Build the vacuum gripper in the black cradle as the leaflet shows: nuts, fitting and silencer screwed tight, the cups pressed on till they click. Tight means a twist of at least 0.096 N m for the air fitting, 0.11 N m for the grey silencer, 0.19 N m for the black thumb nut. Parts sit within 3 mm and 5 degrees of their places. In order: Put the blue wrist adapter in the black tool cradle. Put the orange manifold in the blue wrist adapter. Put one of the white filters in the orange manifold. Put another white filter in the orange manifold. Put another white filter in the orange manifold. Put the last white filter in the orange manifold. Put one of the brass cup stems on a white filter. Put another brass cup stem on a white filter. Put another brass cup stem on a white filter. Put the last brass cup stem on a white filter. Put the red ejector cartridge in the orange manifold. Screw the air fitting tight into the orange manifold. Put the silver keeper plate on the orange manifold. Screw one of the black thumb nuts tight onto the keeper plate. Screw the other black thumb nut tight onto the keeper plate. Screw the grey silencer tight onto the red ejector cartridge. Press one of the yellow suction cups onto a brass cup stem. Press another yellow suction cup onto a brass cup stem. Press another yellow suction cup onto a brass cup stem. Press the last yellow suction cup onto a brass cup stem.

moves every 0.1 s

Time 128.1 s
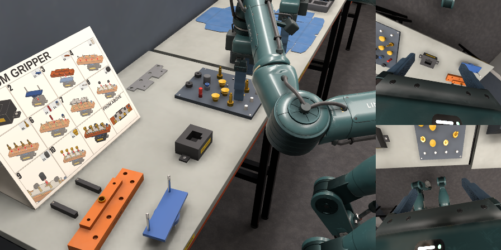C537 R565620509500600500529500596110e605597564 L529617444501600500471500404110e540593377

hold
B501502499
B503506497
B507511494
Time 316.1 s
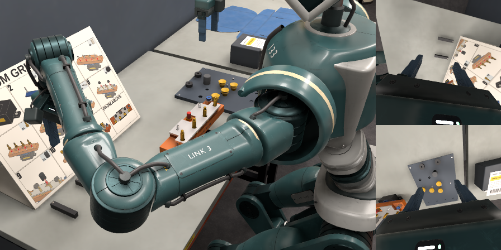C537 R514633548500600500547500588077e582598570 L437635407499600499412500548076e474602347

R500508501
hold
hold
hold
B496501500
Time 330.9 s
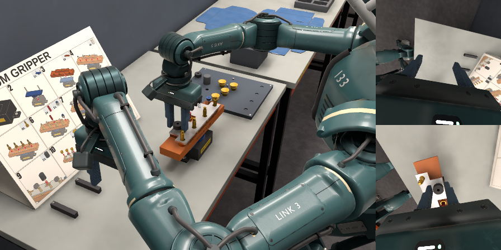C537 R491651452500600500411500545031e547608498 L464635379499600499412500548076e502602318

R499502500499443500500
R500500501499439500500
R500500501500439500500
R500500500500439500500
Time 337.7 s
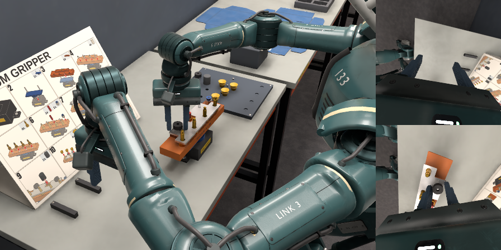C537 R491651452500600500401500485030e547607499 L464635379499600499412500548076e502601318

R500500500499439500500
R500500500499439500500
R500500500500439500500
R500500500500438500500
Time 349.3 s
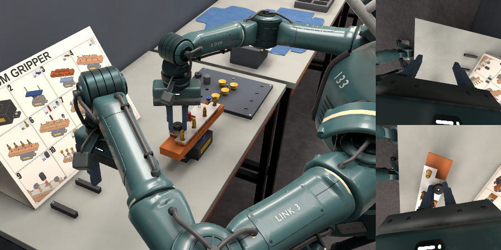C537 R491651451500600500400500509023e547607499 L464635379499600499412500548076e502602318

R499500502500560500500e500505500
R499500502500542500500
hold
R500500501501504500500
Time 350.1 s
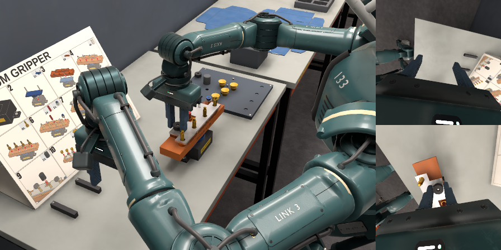C537 R491651452501600500416501555031e547608499 L464635379499600499412500548076e502602318

R500500501500500500500
hold
R500500499500498500500
R500500500500481500500
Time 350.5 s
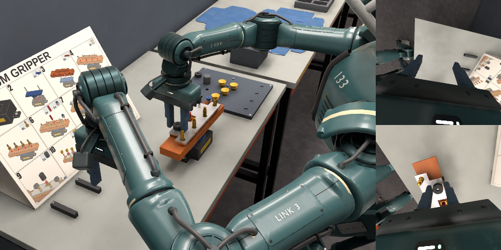C537 R491651452500600500415500552031e547608499 L464635379499600499412500548076e501602318

R500500500500459500500
R500500500500446500500
R500500500500442500500
R500500500499442500500
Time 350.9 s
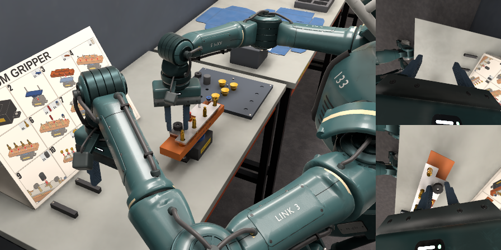C537 R491651452500600500402501478031e547607499 L464635379499600499412500548076e502602318

R500500500499442500500
R499500500500442500500
R500499500500442501500
R500499500499442501500
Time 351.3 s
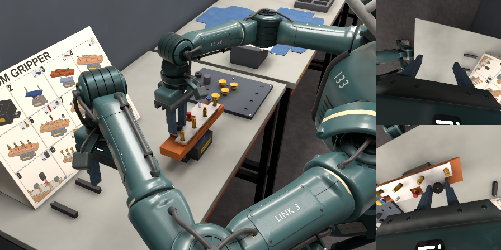C537 R491651452500600500451500413031e547606499 L464635379499600499412500548076e502602318

R500500500499442500500
R500500500500442500500
R500500499500442500500
R500500500500442500500
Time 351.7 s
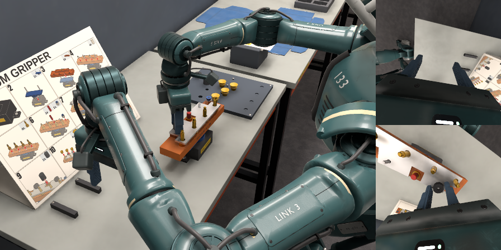C537 R490651452501600500532500405031e547605499 L464635379499600499412500548076e502602318

R500500500500442500500
R500500500499442500500
R500500500499442500500
R500500501500442500500
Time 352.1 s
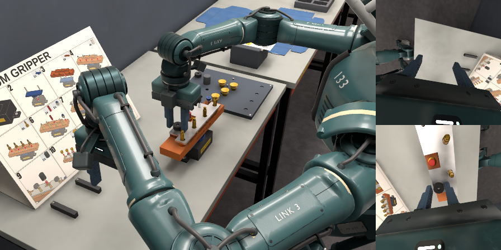C537 R490651452501600500592499461031e547604499 L464635379499600499412500548076e502602318

R500500500500442501500
R500500500499442500500
R500500500499444500469
R500499500500461500500
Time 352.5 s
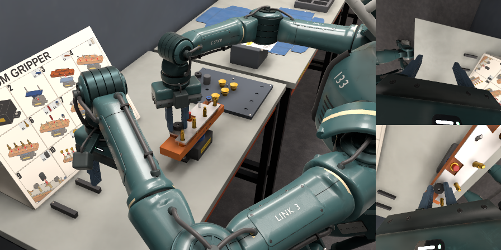C537 R491651452501600500592500539024e547604499 L464635379499600499412500548076e502602318

R500499500500483500500
hold
R499500500500502500500
R499500500500518500500
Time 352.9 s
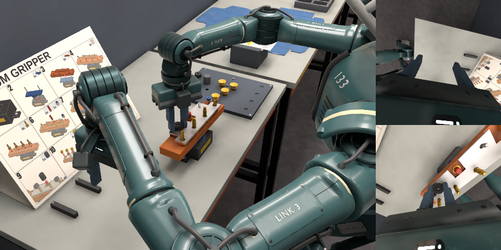C537 R491651452501600500590500543023e548604499 L464635379499600499412500548076e502602318

R499500500500539500500
R499499500501552500500
R499499500501555500500
R499499500501555500500
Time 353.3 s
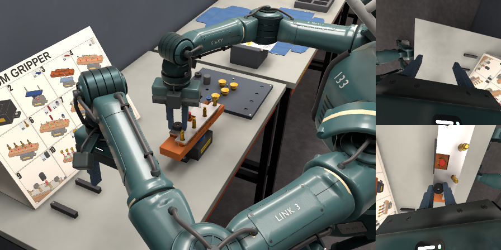C537 R491651452500600500596500474023e548604499 L464635379499600499412500548076e502602318

R499499500500555500500e499504499 Le500500499
R499499500500556500500
R499499500500556500500
R498499500500556500500
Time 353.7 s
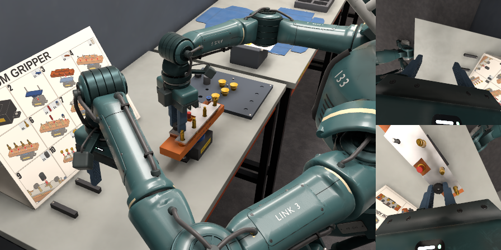C537 R491651452500600500550500413023e548605499 L464635379499600499412500548076e502602318

R498499500501555500500
R498499500501555500500
R498499500500555500500
R499499500500545501500
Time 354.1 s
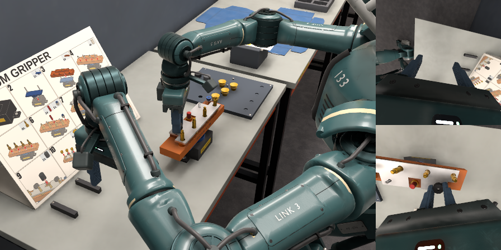C537 R491651452501600500476500403023e547605499 L464635379499600499412500548076e502602318

R499499500500533501500
R499499500500525500500
R499499500500523500500
R499499500500522500500
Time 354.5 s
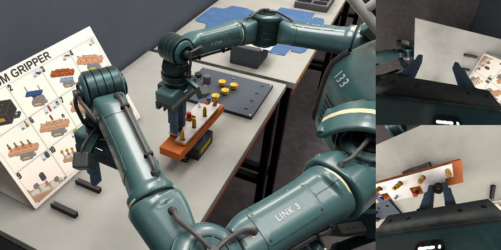C537 R491651452501600500444500417023e547606499 L464635379499600499412500548076e502602318

R499499500500522500500
R499499500500522500500
R499499500501522500500
R499499500501519500500
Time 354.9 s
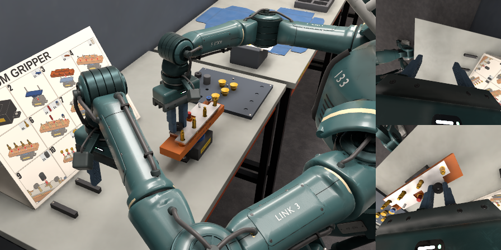C537 R491651452501600500423500436023e547606499 L464635379499600499412500548076e502602318

R499499500500513500500
R499499500500510500500
R500500500500498500500
hold
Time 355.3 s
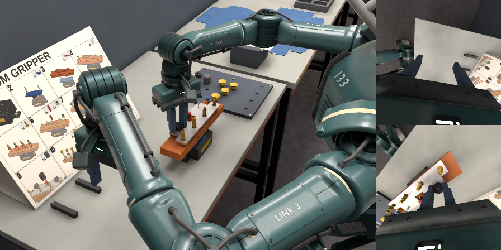C537 R491651452501600500420501440022e547606499 L464635379499600499412500548076e502602318

hold
hold
hold
R499500500500507500500
R499500500500514500500
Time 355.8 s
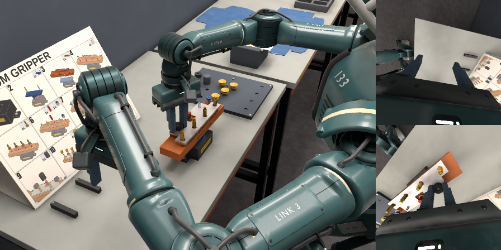C537 R491651452501600500417500444022e547606499 L464635379499600499412500548076e502602318

R500500500500511500500
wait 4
R500500499
hold
R501500499
hold
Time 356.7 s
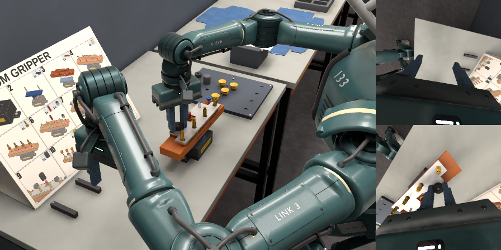C537 R491651452501600500414500450022e547606499 L464635379499600499412500548076e502602318

hold
R501500499500505500500
R501500499500507500500
R501500499500506500500
